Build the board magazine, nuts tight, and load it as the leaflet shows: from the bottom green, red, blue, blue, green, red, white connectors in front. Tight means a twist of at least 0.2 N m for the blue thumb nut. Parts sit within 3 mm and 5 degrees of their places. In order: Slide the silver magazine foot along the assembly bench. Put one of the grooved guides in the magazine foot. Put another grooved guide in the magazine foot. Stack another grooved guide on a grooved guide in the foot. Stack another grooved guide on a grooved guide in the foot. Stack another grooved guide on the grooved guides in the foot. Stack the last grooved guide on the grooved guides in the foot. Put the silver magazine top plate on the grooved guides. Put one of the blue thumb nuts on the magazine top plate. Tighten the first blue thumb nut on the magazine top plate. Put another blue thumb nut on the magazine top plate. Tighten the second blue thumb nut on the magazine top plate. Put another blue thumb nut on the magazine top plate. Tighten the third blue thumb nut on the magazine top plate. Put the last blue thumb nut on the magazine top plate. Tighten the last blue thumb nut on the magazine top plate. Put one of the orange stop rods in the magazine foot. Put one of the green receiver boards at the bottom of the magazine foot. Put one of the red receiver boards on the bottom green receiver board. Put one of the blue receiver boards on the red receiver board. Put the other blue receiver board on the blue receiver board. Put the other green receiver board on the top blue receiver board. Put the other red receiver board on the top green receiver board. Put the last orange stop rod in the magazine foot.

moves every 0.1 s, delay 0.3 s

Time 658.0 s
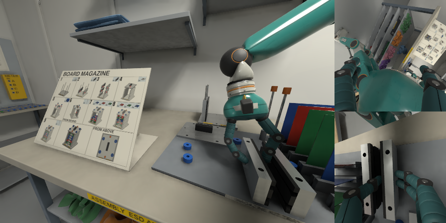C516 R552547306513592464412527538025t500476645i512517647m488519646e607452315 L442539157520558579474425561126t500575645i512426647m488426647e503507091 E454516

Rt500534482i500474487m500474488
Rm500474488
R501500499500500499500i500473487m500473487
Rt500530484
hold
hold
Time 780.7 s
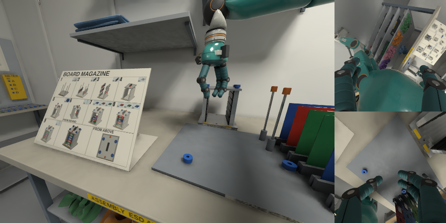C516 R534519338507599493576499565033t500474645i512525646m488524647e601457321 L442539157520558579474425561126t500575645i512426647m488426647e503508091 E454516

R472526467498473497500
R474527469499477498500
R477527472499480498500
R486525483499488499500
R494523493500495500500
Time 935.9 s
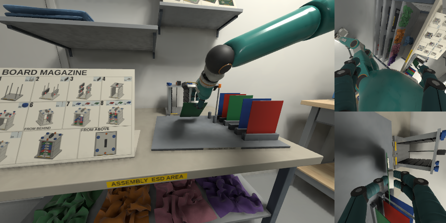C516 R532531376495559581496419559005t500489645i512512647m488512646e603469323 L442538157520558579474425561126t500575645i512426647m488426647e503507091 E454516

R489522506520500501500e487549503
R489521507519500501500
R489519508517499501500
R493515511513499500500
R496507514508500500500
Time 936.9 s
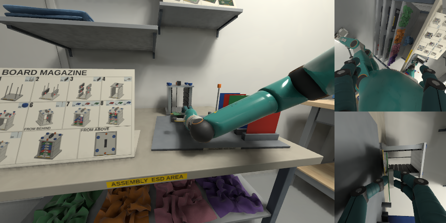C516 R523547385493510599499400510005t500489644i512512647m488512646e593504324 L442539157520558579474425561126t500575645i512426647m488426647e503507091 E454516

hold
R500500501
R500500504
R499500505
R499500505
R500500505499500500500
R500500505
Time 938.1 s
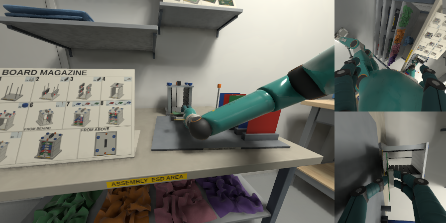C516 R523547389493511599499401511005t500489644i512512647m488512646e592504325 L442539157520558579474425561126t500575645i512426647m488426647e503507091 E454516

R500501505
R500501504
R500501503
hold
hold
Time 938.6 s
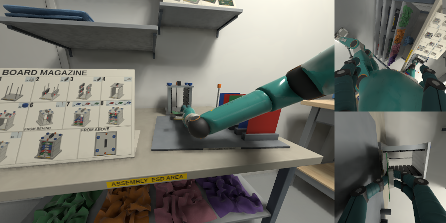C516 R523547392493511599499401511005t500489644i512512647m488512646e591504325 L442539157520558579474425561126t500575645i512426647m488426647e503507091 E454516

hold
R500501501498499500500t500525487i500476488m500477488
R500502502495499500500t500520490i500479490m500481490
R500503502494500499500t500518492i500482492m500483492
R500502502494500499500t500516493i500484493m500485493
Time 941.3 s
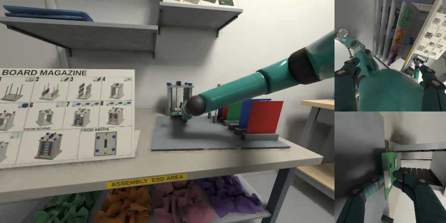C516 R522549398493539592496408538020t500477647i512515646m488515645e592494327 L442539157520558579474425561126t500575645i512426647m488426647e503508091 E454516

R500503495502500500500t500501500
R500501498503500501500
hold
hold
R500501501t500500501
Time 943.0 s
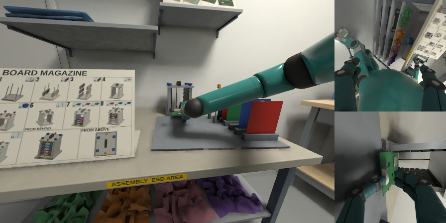C516 R522549405494535593497406535017t500483645i512517647m488517647e589497328 L442539157520558579474425561126t500575645i512426647m488426647e503508091 E454516

R499500524t500497501
R499499524t500496501
R499500520
R499500516t500496501
R499500509
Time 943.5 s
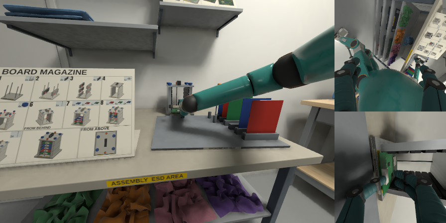C516 R521548418494535594497406535017t500483645i512517647m488517647e584497330 L442538158520558579474425561126t500575645i512426647m488426647e503507091 E454516

hold
R500501500
hold
R500501498t500495501i500502500m500502500
R501501486t500494501
R502500473t500497501
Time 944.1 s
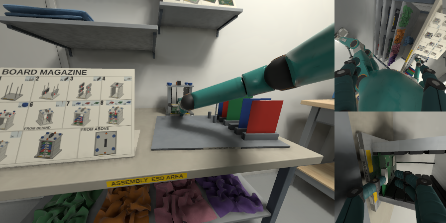C516 R521548423494535594497406534018t500482645i512517647m488517647e582498331 L442538158520558579474425561126t500575645i512426647m488426647e503507091 E454516

R502498463499497499500t500501500
R500497458498494499500
R493491463496489498500t500502499e520475496
R484485471493483496500
R477478482492480495500
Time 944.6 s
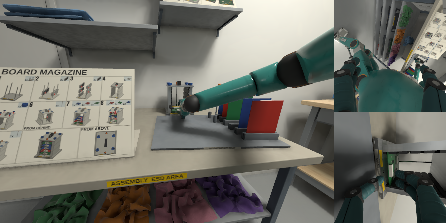C516 R521548408490536593494407536023t500478646i512519647m488519647e590494328 L442538158520558579474425561126t500575645i512426647m488426647e503507091 E454516

R473476489492480494500
R474473493492480494500
R477471494492479494500
R482470494493478493500
R487469494494478492500
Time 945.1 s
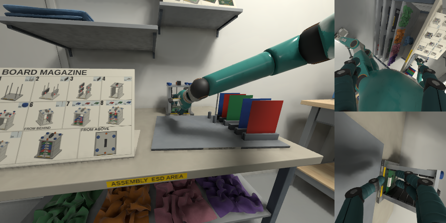C516 R509536397463550578472414542022t500479645i512519647m488519647e595478328 L442538157520558579474425561126t500575645i512426647m488426647e503507091 E454516

R492470495495479492500
R495472495495481492500
R497472495496481492500
R499473495497481492500
R501474494497480492500
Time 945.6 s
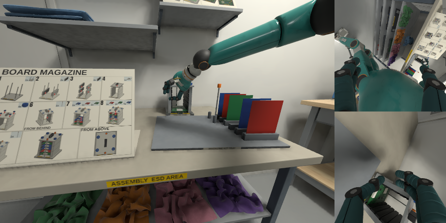C516 R502520394446564554445424535022t500479645i512519647m488519647e596463326 L442538157520558579474425561126t500575645i512426647m488426647e503507091 E454516

R505473494497477490500
R508475494498474488500
R515481494500470486500
R522489495502468486500
R532498497504467486500
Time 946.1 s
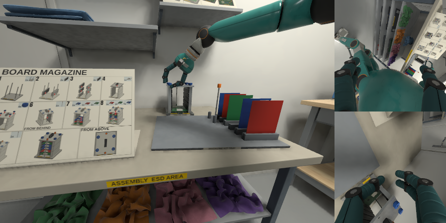C516 R504505391442577527423438510022t500479645i512519647m488519647e594460326 L442538157520558579474425561126t500575645i512426647m488426647e503507091 E454516

R540508498505467485500e496500502
R546515498507467486500e501499500
R549518498509467487500e507497496
R549516500510467488500
R546511502511468489500
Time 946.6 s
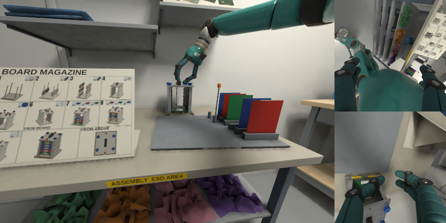C516 R525507389458591500422463449022t500479645i512519647m488519647e592460327 L442538158520558579474425561126t500575645i512426647m488426647e503506091 E454516

R535500508512469491500
R525483515512470493500
R511477517510477495500
R502478515507485497500
R498485509503493499500
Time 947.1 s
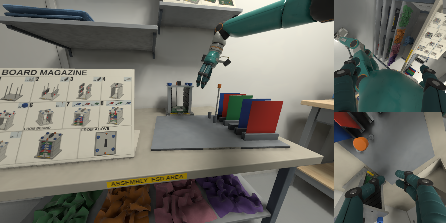C516 R545506393473596500461489409022t500479645i512519647m488519647e594459326 L442538157520558579474425561126t500575645i512426647m488426647e503507091 E454516

hold
R500499501
hold
hold
B498497500
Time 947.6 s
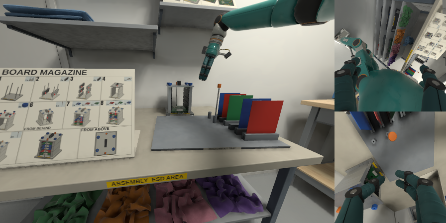C516 R545501397474597502470493405022t500479645i512519647m488519647e590459328 L442538157520558579474425561126t500575645i512426647m488426647e503507091 E454516

B494492500
B488485500
B483478500
B480473500
B477470501
B475468501
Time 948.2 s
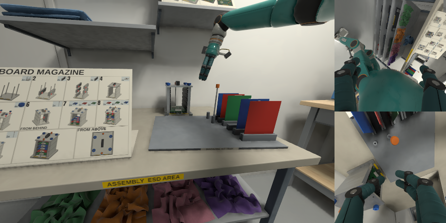C516 R545501397474597502469493405022t500479645i512519647m488519647e592459329 L442539158520558579474425561126t500575645i512426647m488426647e505507091 E454516

B474467500
B474467500
B476469500
B479473500
B483477500
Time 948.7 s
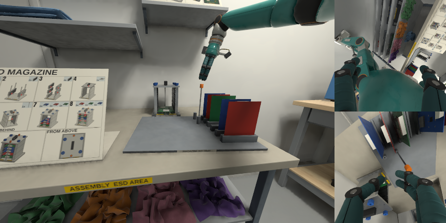C516 R545501397474597502469493405022t500479645i512519647m488519647e592459329 L442538158520558579474425561126t500575645i512426647m488426647e505507091 E454516

B487483501
B492489500
hold
hold
hold
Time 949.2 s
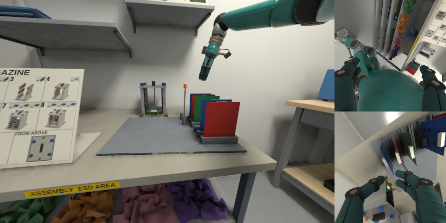C516 R545501397474597502470493405022t500479645i512519647m488519647e590459328 L442538157520558579475425561126t500575645i512426647m488426647e503507091 E454516

hold
hold
hold
hold
hold
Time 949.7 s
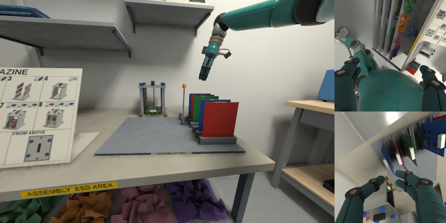C516 R545501397474597502469493405022t500479645i512519647m488519647e590459328 L442538158520558579474425561126t500575645i512426647m488426647e503507091 E454516

R498503493500495496500
R496506487499489492500
R495507485499485490500
R495508485499483488500
R495511487500483487500
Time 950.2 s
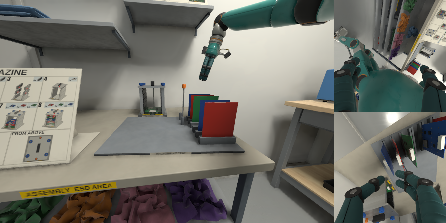C516 R544502394480598499477495403022t500479645i512519647m488519647e589459328 L442538157520558579474425561126t500575645i512426647m488426647e503507091 E454516

R496514490501484489500
R498516494501490493500
R499517497500496497500
R500511499
hold
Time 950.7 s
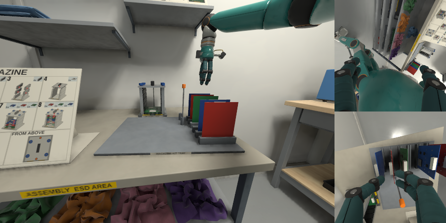C516 R543508387499600497504497400022t500479645i512519647m488519647e587461330 L442538157520558579474425561126t500575645i512426647m488426647e503507091 E454516

hold
hold
R500510500
R499520500
R499522500
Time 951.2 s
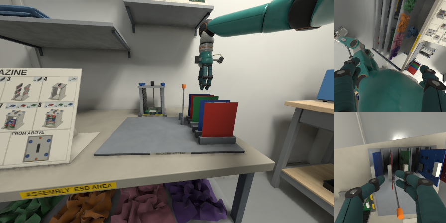C516 R543512387501600497505497400022t500479645i512519647m488519647e588462330 L442538157520558579474425561126t500575645i512426647m488426647e503507091 E454516

R500519500
R500511500
hold
hold
R500501500t500504500i500495500m500496500
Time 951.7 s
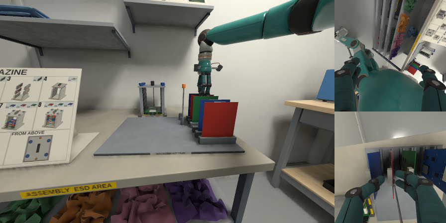C516 R543521387501600497505497400022t500479645i512519647m488519647e589464330 L442538157520558579474425561126t500575645i512426647m488426647e503507091 E454516

Ri500494500m500495500
R500501500t500505500m500495500
Rt500505500i500494500m500495500
Rt500505500i500494500m500495500
Rt500504500i500494500m500495500
Rt500499500i500499499m500495500
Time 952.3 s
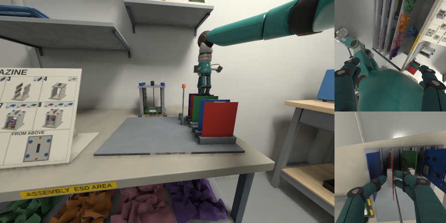C516 R543522387501600497505497400013t500484645i512514647m488515647e589464330 L442538157520558579474425561126t500575645i512426647m488426647e503507091 E454516

Rt500507497i500493497m500495498
Rt500520490i500483492m500485493
Rt500532481i500475487m500477487
R500498501t500533479i500473485m500475486
R500486501i500472485m500475486
R497473501
R486470503
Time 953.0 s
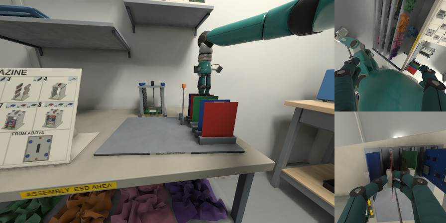C516 R543522387501600497505496400005t500488645i512510647m488510646e588464330 L442538157520558579474425561126t500575645i512426647m488426647e503507091 E454516

R473471507
R463471510e459496513
R458472511e452493511
R455473510
R454476507
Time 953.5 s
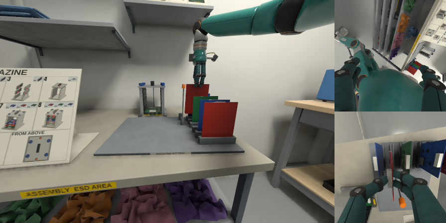C516 R532506390500600496505496400005t500488644i512510647m488510646e577462333 L442538157520558579474425561126t500575645i512426647m488426647e503507091 E454516

R451484501
R450494495
R452506488
R455516482501500500500
R458520480504500501500
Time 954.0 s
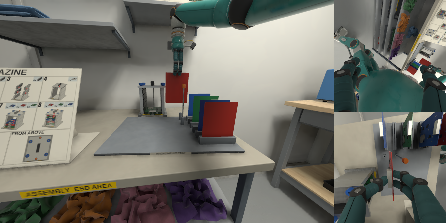C516 R506496391501600496505496400005t500488644i512510647m488510646e547458335 L442538157520558579474425562126t500575645i512426647m488426647e503507091 E454516

R461518482508500501500e502509501
R467514485513500501500
R471510487517500501500
R474508489518500501500
R476507491518500501500
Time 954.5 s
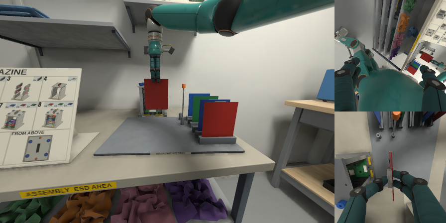C516 R483505382500600509505509401005t500488644i512511647m488511646e544463335 L442538157520558579474425561126t500575645i512426647m488426647e503507091 E454516

R478507493518499501500t500530481m500474485
R481507493518499502500
R485508493518500501500
R488509494518500501500
R491512495518499501500
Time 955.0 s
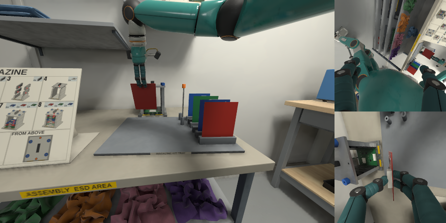C516 R471509377498590543506543410005t500488644i512510647m488510646e544466336 L442538157520558579474425561126t500575645i512426647m488426647e503507091 E454516

R495513495518500501500
R498514495519500501500
R501516495519500501500
R504519496518500500500
R506520497518500500500
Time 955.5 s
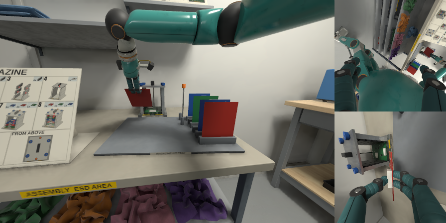C516 R466515375495570571505571430005t500488644i512510647m488510646e544470336 L442538157520558579474425561126t500575645i512426647m488426647e503507091 E454516

R508521497519500501500
R510522496519500501500
R511522496518500501500
R511524496519500501500
R512526496519500501500
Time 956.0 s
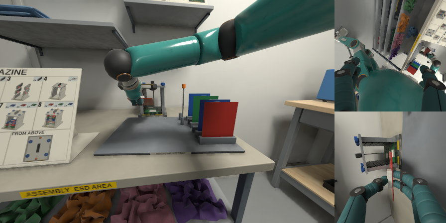C516 R470526373494541591503591459005t500488644i512510647m488510646e544480336 L442538157520558579474425561126t500575645i512426647m488426647e503507091 E454516

R512528497518500501500
R514530499516500501500
R514531502513499501500e495524493
R509521511508499500500
R504510518
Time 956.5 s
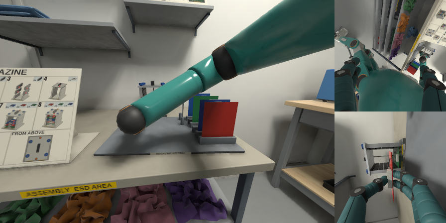C516 R477540372493508599501600492005t500488644i512510647m488510646e541495334 L442538157520558579474425561126t500575645i512426647m488426647e503507091 E454516

R502505513
R501501505
hold
hold
hold
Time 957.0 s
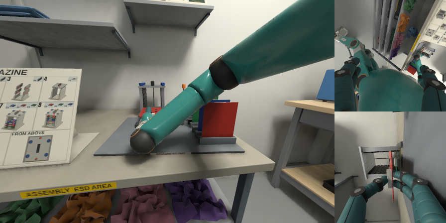C516 R480546377492501600501600499005t500488644i512510647m488510646e541498332 L442539157520558579474425561126t500575645i512426647m488426647e503507091 E454516

R500500501499500500500
R500500502
R499499503498500500500
R499499504
R499499503498500500500
R500500503
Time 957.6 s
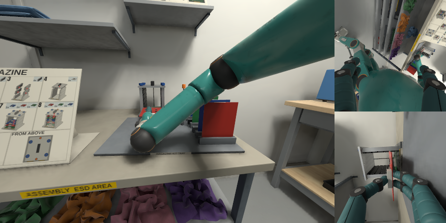C516 R480546378492503600501600497005t500488644i512510647m488510646e542498333 L442539157520558579474425561126t500575645i512426647m488426647e503507091 E454516

R500500504499500500500
R500500505
R500500505
R500500505
R500500506
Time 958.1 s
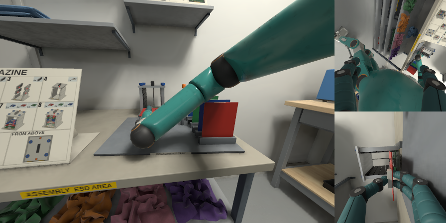C516 R479546380492506600501600494005t500488644i512510647m488510646e542497333 L442539157520558579474425561126t500575645i512426647m488426647e503507091 E454516

R500499506t500530482i500472484m500473484
R500499505
R500500505
hold
hold
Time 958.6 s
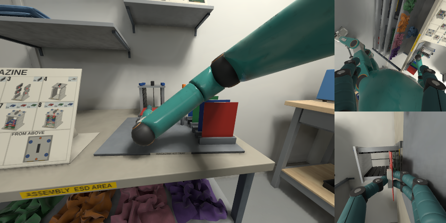C516 R479546383492506600501600494005t500488644i512510647m488510646e543496333 L442539157520558579474425561126t500575645i512426647m488426647e503507091 E454516

hold
R499500508
R499500517
R498499525
R498499530
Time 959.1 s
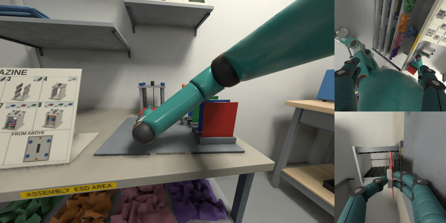C516 R479546386492506600501600494005t500488644i512510647m488510646e542496333 L442539157520558579474425561126t500575645i512426647m488426647e503507091 E454516

R498499533
R498500532
R498500527
R499500520
R499499511
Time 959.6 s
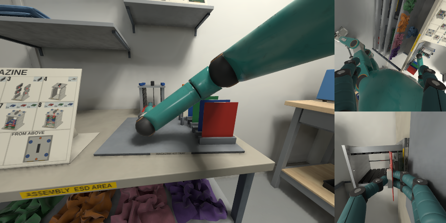C516 R478546400493506600501600494005t500488644i512510647m488510646e541497333 L442539157520558579474425561126t500575645i512426647m488426647e503507091 E454516

hold
hold
hold
R501500500
Rt500519491i500482492m500483492
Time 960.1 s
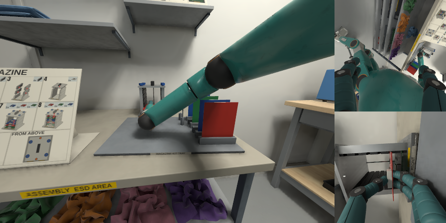C516 R477546408492506600501600494005t500488644i512510647m488510646e539497332 L442539157520558579474425561126t500575645i512426647m488426647e503507091 E454516

R500500501t500503499i500497499m500497499
Rt500499500i500501500m500501500
Rt500498500i500502500m500502500
R500500499t500497500i500503500m500503500
R500500497t500494500i500508500m500507500
R501500493t500492500i500509499m500508499
R501500490t500495500i500506499
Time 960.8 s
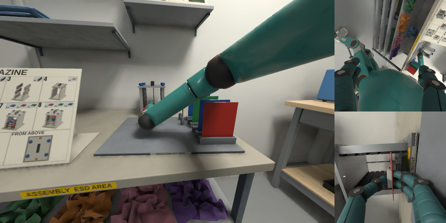C516 R477546408492506600501600494011t500485645i512513647m488513647e539497332 L442539157520558579474425561126t500575645i512426647m488426647e503507091 E454516

R501500489m500503500
R501500490
R500500493
R500500497
hold
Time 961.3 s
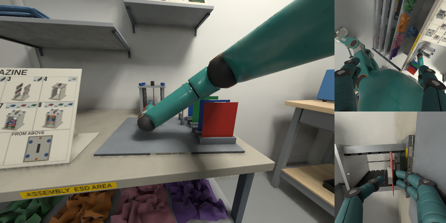C516 R478546403492506600501600494025t500479645i512521646m488521646e541497333 L442539157520558579474425561126t500575645i512426647m488426647e503507091 E454516

hold
R500494500499500500500t500501500i500498500m500498500
R500488500t500502499m500498499
R500489504t500511496i500492497m500491497e501490503
R500494508t500502500i500499500m500498500
R499497512t500509497i500493498m500492498
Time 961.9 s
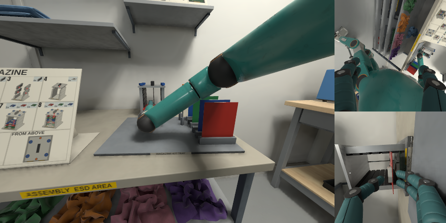C516 R478544402492507599501600493024t500479645i512520646m488520647e542495333 L442538157520558579474425561126t500575645i512426647m488426647e503507091 E454516

R499498515t500496503i500502502m500502502
R499500517t500503499i500497499m500497499
R499500519t500495503i500503502m500504502
R499500517t500497501i500502501m500503501
R500500513
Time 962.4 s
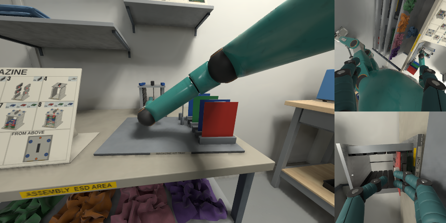C516 R477541408492507599501600493012t500485644i512515646m488514645e540494334 L442538157520558579474425561126t500575645i512426647m488426647e503507091 E454516

R500500508
hold
hold
hold
R501500494t500491500i500509500m500509500
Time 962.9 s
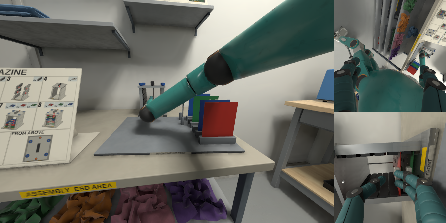C516 R477542415492507599501600493018t500482645i512517647m488517647e538495333 L442538157520558579474425561126t500575645i512426647m488426647e503507091 E454516

R501500490t500488500i500512500m500512500
R501502493498500500500
R500503497496500500500
R499503500495500500500
R499503501494500500500
